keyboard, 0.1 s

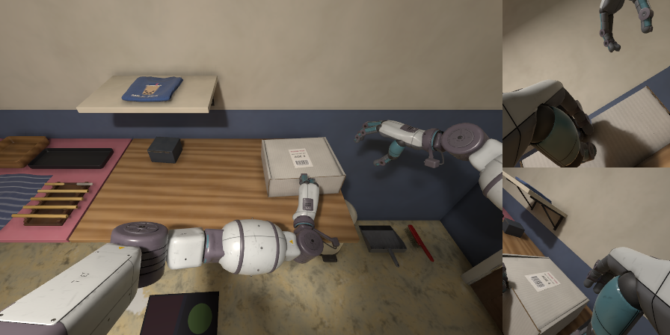R 408 491 615, -26 89 37, -51 -45 73, 80, tips 22 8 153, 30 108 155, 5 108 154. L 207 644 576, 9 52 85, -6 85 -52, 14, tips 21 -41 153, 30 -76 155, 6 -74 154. Base. Head 0 43. Camera 1504, 0 68 73, 100 0 0

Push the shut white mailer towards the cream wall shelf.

L> w2
